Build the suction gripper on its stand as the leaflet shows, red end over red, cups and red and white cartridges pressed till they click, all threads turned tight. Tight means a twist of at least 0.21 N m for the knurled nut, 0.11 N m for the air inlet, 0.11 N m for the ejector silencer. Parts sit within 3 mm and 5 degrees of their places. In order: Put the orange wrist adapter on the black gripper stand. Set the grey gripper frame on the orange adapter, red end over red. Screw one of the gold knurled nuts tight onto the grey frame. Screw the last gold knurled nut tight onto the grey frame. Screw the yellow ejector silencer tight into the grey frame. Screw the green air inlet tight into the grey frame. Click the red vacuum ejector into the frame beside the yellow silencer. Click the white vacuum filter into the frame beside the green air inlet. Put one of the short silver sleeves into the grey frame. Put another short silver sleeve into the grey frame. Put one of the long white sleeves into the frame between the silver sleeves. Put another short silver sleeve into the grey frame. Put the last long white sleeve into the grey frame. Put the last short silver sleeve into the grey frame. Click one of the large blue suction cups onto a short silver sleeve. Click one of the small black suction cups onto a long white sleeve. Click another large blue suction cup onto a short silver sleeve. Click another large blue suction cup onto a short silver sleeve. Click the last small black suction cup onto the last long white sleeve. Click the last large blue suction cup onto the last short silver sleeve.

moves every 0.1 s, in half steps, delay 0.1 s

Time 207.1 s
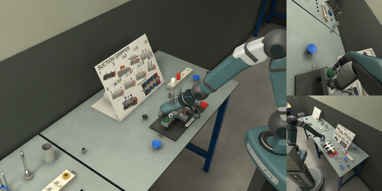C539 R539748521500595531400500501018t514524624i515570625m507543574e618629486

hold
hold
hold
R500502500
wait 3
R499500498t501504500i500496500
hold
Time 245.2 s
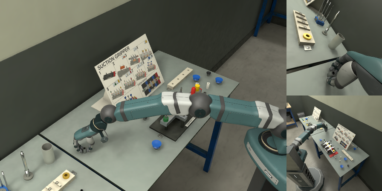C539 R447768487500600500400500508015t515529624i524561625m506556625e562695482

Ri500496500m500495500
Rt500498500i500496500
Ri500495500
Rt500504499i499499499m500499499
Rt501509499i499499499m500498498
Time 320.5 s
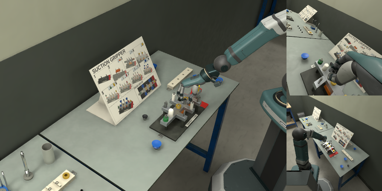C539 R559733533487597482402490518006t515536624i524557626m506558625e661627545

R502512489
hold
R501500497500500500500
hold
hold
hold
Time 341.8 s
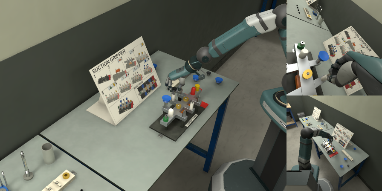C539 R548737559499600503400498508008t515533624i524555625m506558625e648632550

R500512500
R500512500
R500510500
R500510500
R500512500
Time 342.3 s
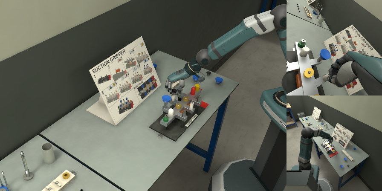C539 R548740559498600503400498508008t515533624i524555625m506558625e646632550

hold
R498500501500500500500
R500500500
hold
hold
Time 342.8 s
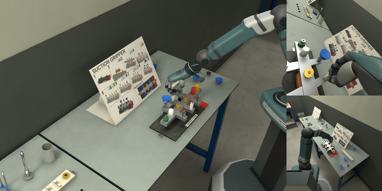C539 R548740559498600503400498508008t515533624i524554625m506557625e646632551

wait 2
Rt502518494
R500506500t503529488i497485494m499487494
R500512500t505536482i496481491m499484491
R500516500t505536482
R500518500t505537482i495481491
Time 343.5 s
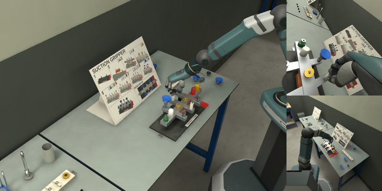C539 R548740559498600503400497508006t515534624i523554625m504556624e646633551

R500520500m502486493
R500520500
R498520501m501485492
R501522497
hold
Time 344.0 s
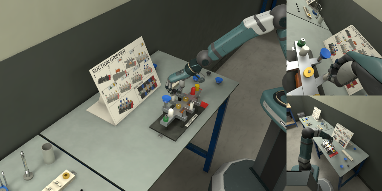C539 R548741560497600503400497509006t517534624i525553625m507556624e645633551

R499522498
hold
hold
R498508501t503525490i496489495m501490495
R500498500t501506498i499497499m500497499
R500498500t500498500i500501500m500501500
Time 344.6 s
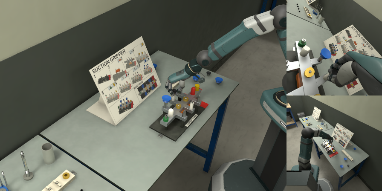C539 R548741559498600503400498508006t516534624i524553625m505556624e646633551

Rt500497500i501503500m499503500
Rt500494500i501508500m500507500
Rt499484500i501520500m500519501
Rt499486500i500519500m501521501
Rt499492500i498513500m502511501
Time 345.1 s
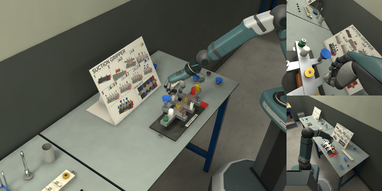C539 R548741559498600503400498508030t516523624i526567626m504569625e646633551

hold
R498494501t500495500i499506500m501504500
R500476500t500486500i500514500m500513500
R503458508499502498500
R508452531499508498500t500491500
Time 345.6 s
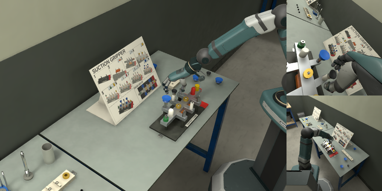C539 R549737559498600503400498509058t515510624i524583626m506584625e647632550

R513458556500512500500
R517470580500518500500
R517484597499522498500
R508496605499524498500
R496504609500522500500
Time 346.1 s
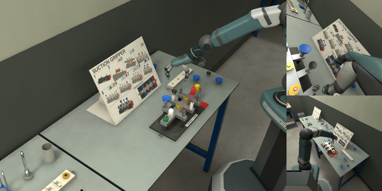C539 R552729578499600502403499524069t515504624i524589625m506589625e654629553

R488510609500520500500
R485516607500520500500
R479520605500518500500
R475522603500516500500
R472526603500514500500
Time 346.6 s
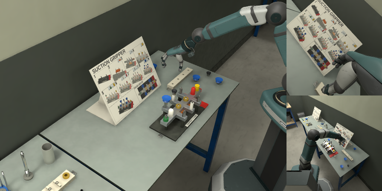C539 R548732606500600501409500542069t515504624i524589625m506589625e646635563

R468528600501514502500
R466530597501514502500
R465532595501512502500
R461534593501510502500
R457536591501510502500
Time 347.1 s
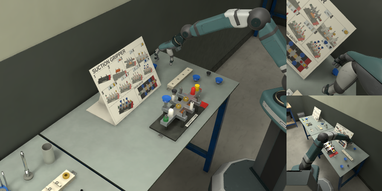C539 R539740632500600500415500553069t515504624i524589625m506589625e634647577

R460538587501508502500
R463536578501508502500
R470534563501506502500
R477530549501504502500
R485524532
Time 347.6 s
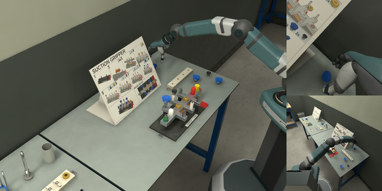C539 R529750653500600500419501558069t515504624i524589625m506589625e623668589

R491518518
R496510508
hold
hold
hold
R500512500t500507500i499495500m500495500
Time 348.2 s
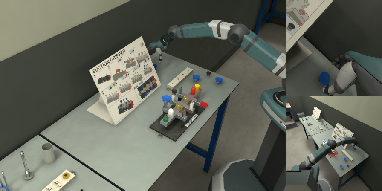C539 R527753656500600500419500559069t515504624i524589625m506589625e621675592

R500526500
R500536500m500495500
R502536499t500505500i500495500m500495500
R502532499t500504500i500495500m500495500
R500528500t500504500m500495500
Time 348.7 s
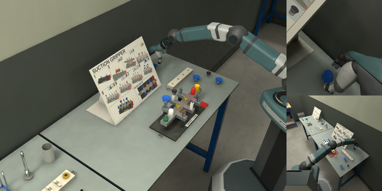C539 R527760656500600500419500559057t515511624i523583626m506583625e620677593

R500518500t500504500i500495500m500495500
R500510500t500504500i500495500m500495500
Rt500504500i500495500m500495500
Rt500504500i500495500m500495500
Ri500495500m500495500
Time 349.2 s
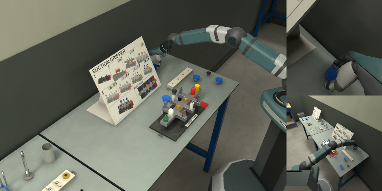C539 R527764656500600500419500559044t515517624i523576626m506576625e619680593

Rt500504500i500495500m500495500
Rt500499500i500495500m501500500
Rt500501500i500499500m501500500
Rt501509499i500496499m500496499
Rt501518497i499494498m499492498
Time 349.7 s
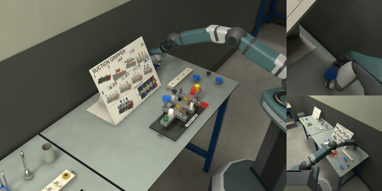C539 R527764656500600500419500559039t515517624i524570626m507572625e619680593

Rt501516497m499493498
Rt501515497i499492498m500492498
R502496499t501515497
R503482493i499491499
R506464487t501516497
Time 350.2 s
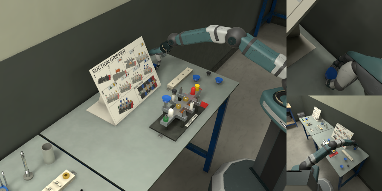C539 R527764656500600500419500559035t515521624i524570625m506571625e619679593

R511450469500498500500i499491498m500492497
R520446451500496500500t501517496m500491497
R526440435500494500500t502518496i499490497
R529440425499494498500t502521495m499490497
R530442420499492498500i499490498
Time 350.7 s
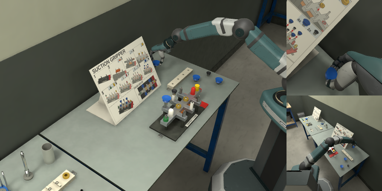C539 R531751646499600500418499557034t515520624i524569625m507570625e625663587

R532446418499492498500
R532450414500490500500t502521495
R532454411500490500500
R533460408499490498500
R534464407499490498500
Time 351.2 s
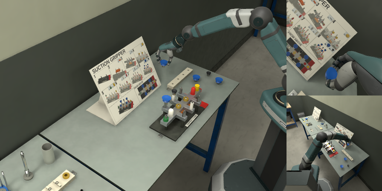C539 R540737623498600501413498550034t515521624i524569626m506570625e636644573

R536468406499488498500
R535472405499488498500
R534478403499486498500
R535484402499486498500
R534492403499486498500
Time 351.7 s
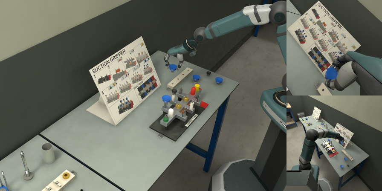C539 R550729598498600500408498539034t515521624i524569626m506570625e649632560

R532500407500486500500
R527508422500486500500
R519512439499490498500
R509516460499494498500
R504518478
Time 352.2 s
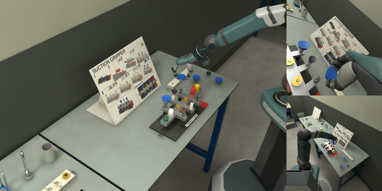C539 R559729577498600500404498528034t515521624i524569626m506570625e659628553

R502514489499498498500i498489497
hold
hold
hold
R498504501
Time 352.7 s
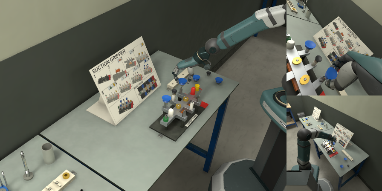C539 R559732574499600500403499526034t515521624i524569625m506570625e658628553

R497510502
R498512501
R500510500
R500510500
R500510500
